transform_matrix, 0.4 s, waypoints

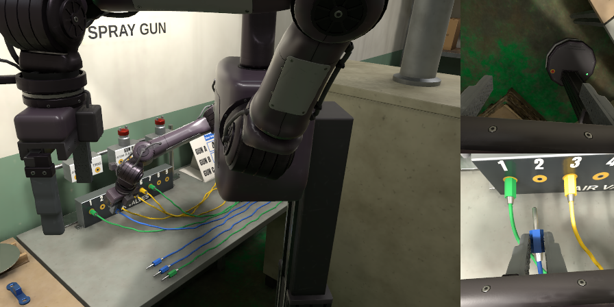R 479 -409 96, 38 -33 -87, -66 -75 0, 16. L 331 390 605, 0 0 -100, 0 -100 0, 110. Base. Camera 170 815 846, -8 -91 -40, -100 7 3
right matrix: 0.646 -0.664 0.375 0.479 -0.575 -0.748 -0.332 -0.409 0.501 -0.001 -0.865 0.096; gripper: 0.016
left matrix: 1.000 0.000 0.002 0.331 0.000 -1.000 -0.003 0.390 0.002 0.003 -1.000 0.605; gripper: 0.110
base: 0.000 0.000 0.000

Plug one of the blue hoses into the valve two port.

right matrix: 0.616 -0.702 0.357 0.503 -0.608 -0.712 -0.351 -0.439 0.501 0.000 -0.866 0.070; gripper: 0.000
left matrix: 1.000 0.000 0.001 0.331 0.000 -1.000 -0.002 0.390 0.001 0.002 -1.000 0.604
